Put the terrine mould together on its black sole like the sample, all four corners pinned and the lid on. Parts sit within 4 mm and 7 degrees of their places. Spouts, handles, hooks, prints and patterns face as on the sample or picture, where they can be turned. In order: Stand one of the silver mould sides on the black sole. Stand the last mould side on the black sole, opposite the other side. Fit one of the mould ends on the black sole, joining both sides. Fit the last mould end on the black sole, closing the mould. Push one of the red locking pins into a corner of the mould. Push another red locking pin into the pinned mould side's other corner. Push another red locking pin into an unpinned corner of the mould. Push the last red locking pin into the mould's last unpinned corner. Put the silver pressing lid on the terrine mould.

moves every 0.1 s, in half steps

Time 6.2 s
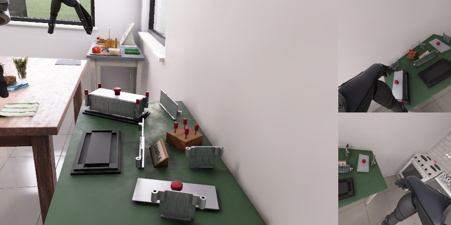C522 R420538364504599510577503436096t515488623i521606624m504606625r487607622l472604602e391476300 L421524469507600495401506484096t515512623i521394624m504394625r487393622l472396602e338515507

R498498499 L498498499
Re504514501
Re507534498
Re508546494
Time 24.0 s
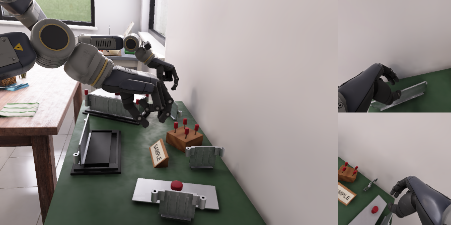C522 R496555377537592510589461524020t515529625i523565626m506564625r490540566l478539559e400538310 L507577510528592471410515460020t515471624i524435626m506435625r490459566l478461560e391545522

hold
R498498499
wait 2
L496498501
hold
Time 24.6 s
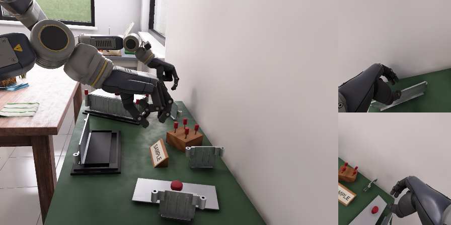C522 R496555377538592510589461524020t515529625i523565626m506564625r490540566l478539559e400538310 L507577510528592471410515460020t515471624i524435626m506435625r490459566l478461560e391545522

hold
L498498499
hold
L498504499
L497514501
L497526501
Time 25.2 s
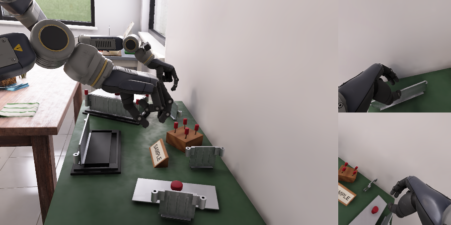C522 R496555377538592510589461524020t515529625i523565626m506564625r490540566l478539559e400538310 L507578510528592471410515460020t515471624i524435626m506435625r490459566l478461560e390545521

L499538502
L500542500t500495500i500506500m500505500
L498540499
L497530501t500495500i500506500m500505500
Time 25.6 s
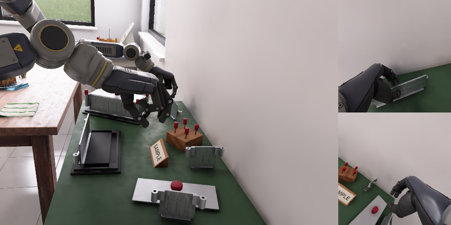C522 R496555377538592510589461524020t515529625i523565626m506564625r490540566l478539559e400538310 L507586511528592471410514460016t515469625i524438626m506438626r490459566l478461560e390548519

L497520501t500495500i500506500m500505500
L498510499t500495500i500506500m500505500
Lt500495500i500506500m500505500
L498500499t500495500i500506500m500506500
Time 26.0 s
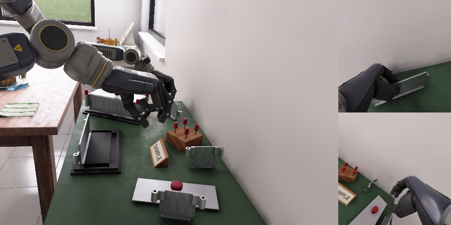C522 R496555377538592510589461524020t515529625i523565626m506564625r490540566l478539559e400538310 L507590511528592471410515460002t515462625i524445626m506445626r490459566l478461560e390548518

Lt500498499i499503499m500501499
Lt500493497i498505498m500503498r500500499l501500499
Lt501486495i498506497m500505497r500500497l501500497
L497494501t502483494i498508497m500506497
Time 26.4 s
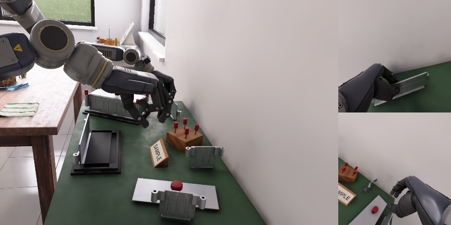C522 R496555377538592510589461524020t515529625i523565626m506564625r490540566l478539559e400538310 L507591511528592471410515460000t515461624i524447626m506446625r490459565l479461559e390548518

L497484501r500500497l501500497
L497464501i498509496m499507496r500500497l501499497
L498442499e503484516
L498438499r500500497l500500498e506480519
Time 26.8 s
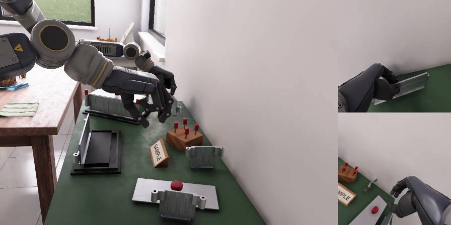C522 R496555377537592510589461524020t515529625i523565626m506564625r490540566l478539559e400538310 L507584511528592471410515460000t515461624i524447626m506446625r490459561l479460555e390547520

L498450499r500500497l500500498e506484515
L498468499e506490508
L498484499
Lm500507497r499499498l500499498
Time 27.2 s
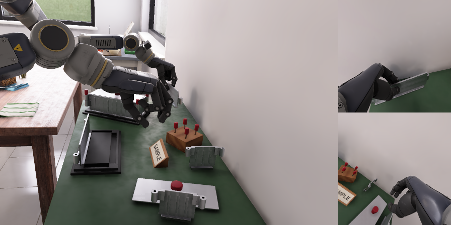C522 R496555377538592510589461524020t515529625i523565626m506564625r490540566l478539559e400538310 L507577511528592471410515460000t515461624i524447625m506446625r491460558l479460553e391545522

hold
hold
L496488499
L494476494i498508497r500498499l500499499
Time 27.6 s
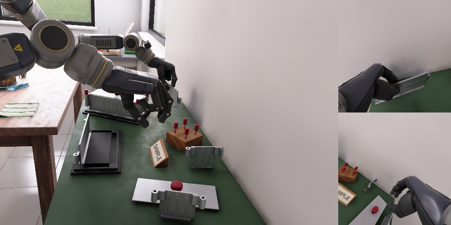C522 R496555377538592510589461524020t515529625i523565626m506564625r490540566l478539559e400538310 L507576510528592471410515460000t515461624i524447625m507446625r490459557l478459551e391545522

L489456482500502500500
L483444469
L474436451500504500500
L465438434499506502500e503492505
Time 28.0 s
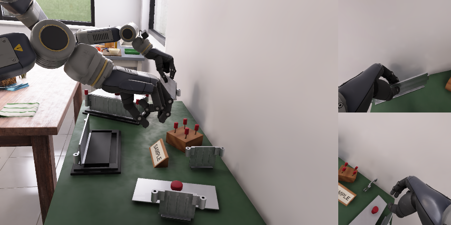C522 R496555377538592510589461524020t515529625i523565626m506564625r490540566l478539559e400538310 L504565504527592471409515461000t515461624i524447626m507446625r490457556l478458551e390544523

L460448419e504496501
L456460411499504502500e504504493
L453474406499506502500e506512487
Re506494496 L452482404499506502500e508514482
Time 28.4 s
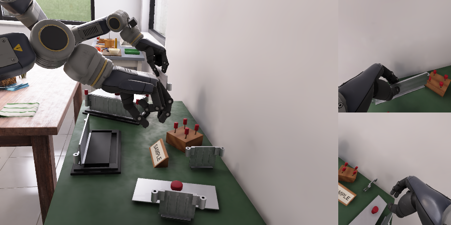C522 R496555377538592510589461524020t515529625i523565626m506564625r490540566l478539559e400538310 L496557488525592470408514464000t515461624i524447626m507446625r490457556l478458551e391545521

L453492402499506502500e511516479
L452498404500506500500e512514477
L452506404499506502500
L452510404499506502500
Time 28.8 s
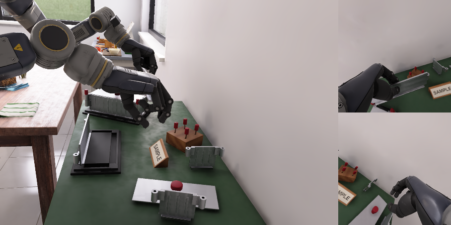C522 R496555377538592510589461524020t515529625i523565626m506564625r490540566l478539559e401537310 L486556466524592469406513468000t515461624i524447626m507446625r490457556l478458551e393549516

L453516406
L453524406499504502500e512518464
L455532409499506502500e508518465
L457542414499506502500e502520463
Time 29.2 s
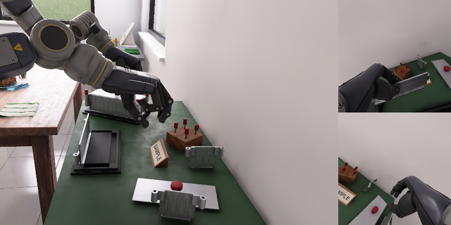C522 R496555377538592510589461524020t515529625i523565626m506564625r490540566l478539559e401537310 L475562443521592468405511471000t515461624i524447626m507446625r490457556l478458551e395553508

L459552421499506502500e494522462
L464560431e486524466
L471564448500504500500e479522474
L479564463500504500500e477518482
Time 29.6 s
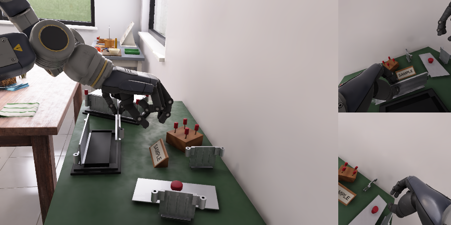C522 R496555377537592510589461523020t515529625i523565626m506564625r490540566l478539559e401537310 L468575427519593467404511475000t515461624i524447626m507446625r490457556l478458551e392558500

L488554479
L492542491500502500500
L494526498
L496512501
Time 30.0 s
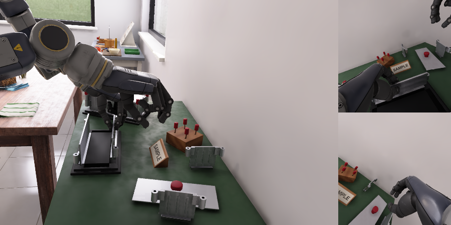C522 R496555377538592510589461524020t515529625i523565626m506564625r490540566l478539559e401537310 L466585424518593467403511476000t515461624i524447626m507446625r490457556l478458551e388561498

L499504502
hold
L497498501
Lt503484494m499508496
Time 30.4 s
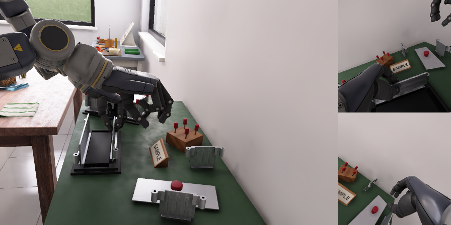C522 R496555377538592510589461524020t515529625i523565626m506564625r490540566l478539559e401537310 L466586424518593467403511476000t515461624i524447626m507446625r490457556l478458551e388561498

hold
hold
hold
hold
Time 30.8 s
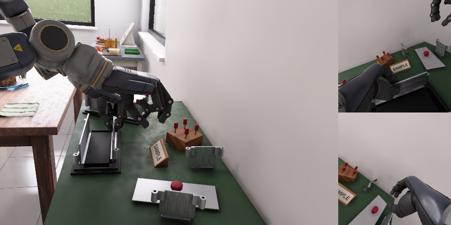C522 R496555377538592510589461524020t515529625i523565626m506564625r490540566l478539559e401537310 L466586424518593467403511476000t515461624i524447626m507446625r490457556l478458551e388561498

L497500501
L497502501502500501500
L497504501
L497506501
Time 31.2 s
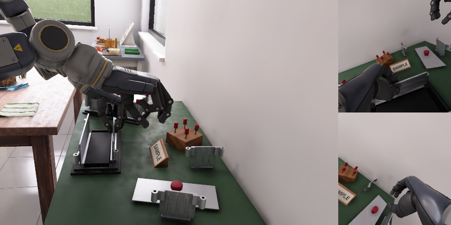C522 R496555377538592510589461524020t515529625i523565626m506564625r490540566l478539559e401537310 L466586424518593468403510476000t515461624i524447626m507446625r490457556l478458551e388561498

L496508501
L497508503
L497508501
hold
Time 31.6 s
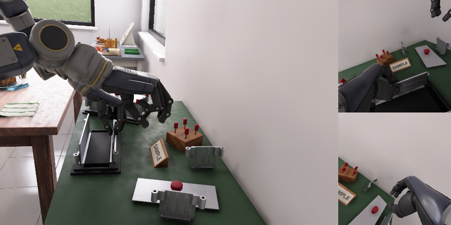C522 R496555377538592510589461524020t515529625i523565626m506564625r490540566l478539559e401537310 L466589424518593468403510476000t515461624i524447626m507446625r490457556l478458551e387561498

hold
L497498501
hold
Lt502488496i499506498m499506497
L497500501t501496499i500502499m500502499
Lt500501500i500499500m500499500
R501498504500504500500 Lt500502500i500498500m500498500
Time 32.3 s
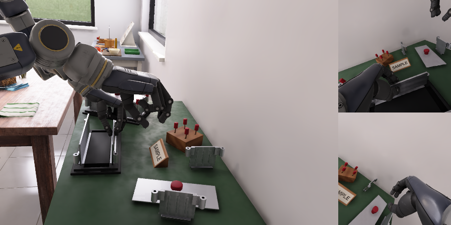C522 R496555377538592510589461524020t515529625i523565626m506564625r490540566l478539559e401537310 L466589424518593468403510476001t516462625i525446626m507445626r490457556l478458551e387561498

R506500508501510503500 L497498501t500503500i500497500m500497500
R514502515503518503500 L497492501t500504500i500496500m500496500
R520502522505524504500 L497484501i499496500r500501502l500501501
R525502527505530504500 L498470506503500499500t500506500i499492500m500493500r500503503l501502505e517492506
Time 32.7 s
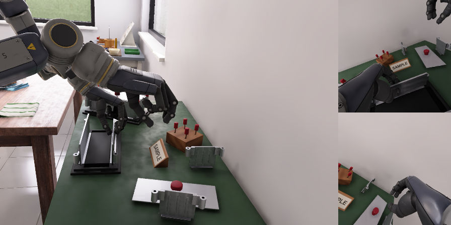C522 R499555379536593508592463511020t515529625i523565626m506564625r490540566l478539559e407543316 L466587424518593468403510476009t515466625i524442626m507441626r490457556l478459551e387561498

R528504530507534504500 L498456512t500502500i500496500m500497500r500502506l500501504e522488509
R530504531507536504500 L498440525505500497500t500504500i500495500m500496500r500501504l501502504e522486516
R530506531507536504500 L498430537508500496500i500498500l501501504e520484522
R530506531508536503500 L500428557510500495500r500500502l501501504e513482530
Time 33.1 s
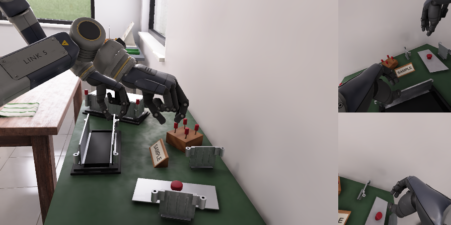C522 R506557386534594504593467485020t515529625i523565626m506564625r490540566l478539559e421547328 L466575429520594472404513477018t515470625i524436626m507437625r490460561l479461556e392558501

R528506528509536503500 L499434571510502495500r500500502l500499503e502480539
R528506528510536501500 L500440582511502493500r500500502l500500502e491480546
R530508531508536501500 L499446586513500494500r500500502e484478547
R530510529508536501500 L499454590513500494500r500500502e475478549
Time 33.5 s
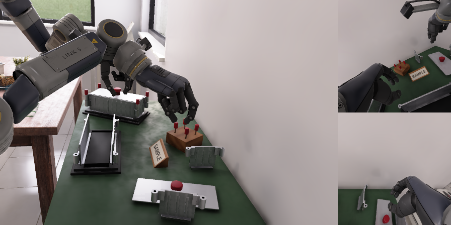C522 R513559392533594501586471458020t515529625i523565626m506564625r490540566l478539559e433546340 L466562446524595480404519479020t515471624i524436626m507436626r490460564l478461559e390554510

R528510528509536499500 L501458591511502493500r500500502e468476552
R527512528509536499500 L501462593511502493500e462476551
R529514527509536499500 L500464595513502494500e454474548
R527516526511536497500 L500468595513502494500e449472544
